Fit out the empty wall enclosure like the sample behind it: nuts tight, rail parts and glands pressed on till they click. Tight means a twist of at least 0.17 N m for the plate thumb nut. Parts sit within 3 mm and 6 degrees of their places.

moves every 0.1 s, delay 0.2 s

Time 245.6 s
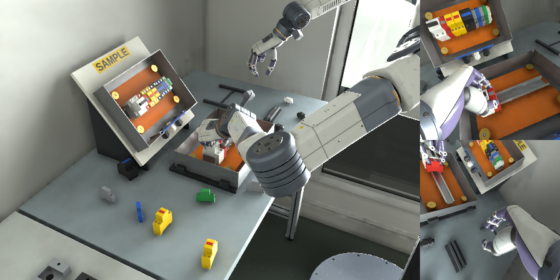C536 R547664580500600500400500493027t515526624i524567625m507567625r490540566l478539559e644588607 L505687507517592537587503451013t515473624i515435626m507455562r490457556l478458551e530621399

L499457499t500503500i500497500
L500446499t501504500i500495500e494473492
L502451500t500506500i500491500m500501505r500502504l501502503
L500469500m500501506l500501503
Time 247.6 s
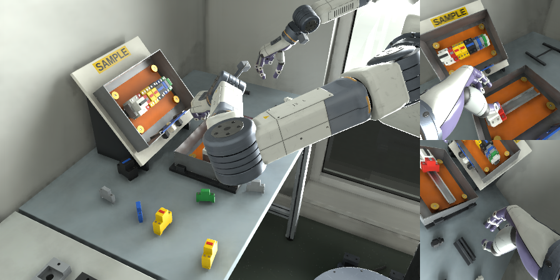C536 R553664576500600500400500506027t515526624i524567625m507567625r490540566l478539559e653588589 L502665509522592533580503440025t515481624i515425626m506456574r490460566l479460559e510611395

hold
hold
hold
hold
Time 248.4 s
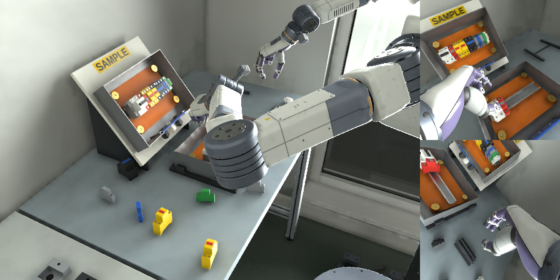C536 R552664575501600500400501506027t515526624i524567625m507567625r490540566l478539559e653588589 L502667502523593529576502434029t515483624i515423626m506456574r490460566l479460559e511609392

L498512449496519504500
L497512450496519505500
L498512450496519505500
L499512449497520506500
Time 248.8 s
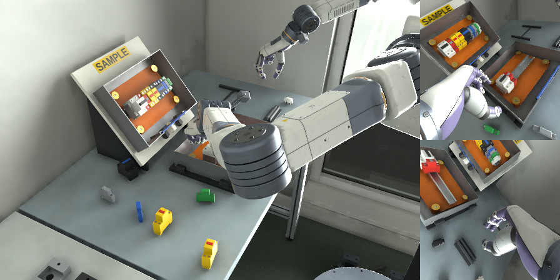C536 R553664575500600500400500506027t515526624i524567625m507567625r490540566l478539559e653588589 L501672478523596516552502415040t515491624i515415626m506456574r490460566l479460559e518599373

L499512448497520506500
L499512449497519506500
L500513449498519505500
L499513449498520506500
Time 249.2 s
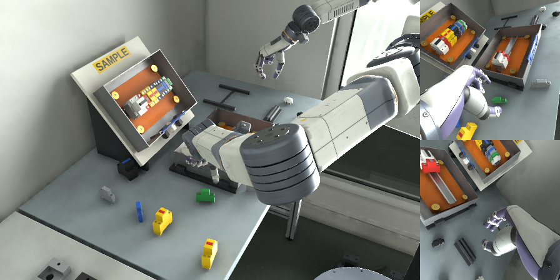C536 R553664575501600500400500506027t515526624i524567625m507567625r490540566l478539559e653588589 L500677455518598506526501403040t515491624i515415626m506456574r490460566l479460559e526592364

L499512449499520506500
L500512448499520506500
L500512449500520506500
L500512450500520506500
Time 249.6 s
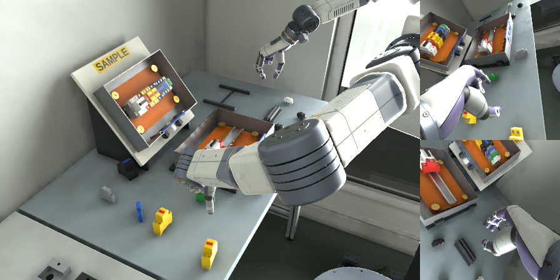C536 R553664575501600500400501506027t515526624i524567625m507567625r490540566l478539559e653588589 L499682436511599501502501400040t515491624i515415626m506456574r490460566l479460559e530588359

L499511455500519506500
L499509463500518506500
L500506478500512504500
L500502492
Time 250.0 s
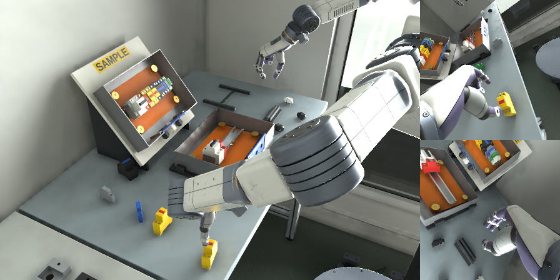C536 R553664575501600500400501506027t515526624i524567625m507567625r490540566l478539559e653588589 L499687416502600500474501403040t515491624i515415626m506456574r490460566l479460559e534585356

hold
hold
L502502502
L503504503500499500500
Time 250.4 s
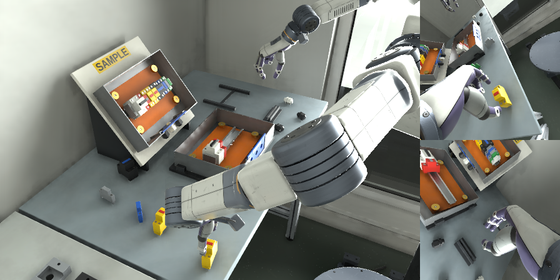C536 R553664575501600500400501506027t515526624i524567625m507567625r490540566l478539559e653588589 L498688412500600500467500406040t515491624i515415626m506456574r490460566l479460559e534584356

L502503503
L501501501
hold
hold
